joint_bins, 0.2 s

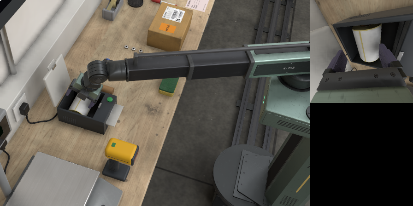R joints -28 201 197 -11 -70 120, 825 376 1003, 39 0 -92, -92 -1 -39, 85. Torso joints 702. Camera 375 1249 2213, 12 -61 -78, -95 -30 10

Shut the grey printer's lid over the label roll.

125 118 118 106 157 137 232 128
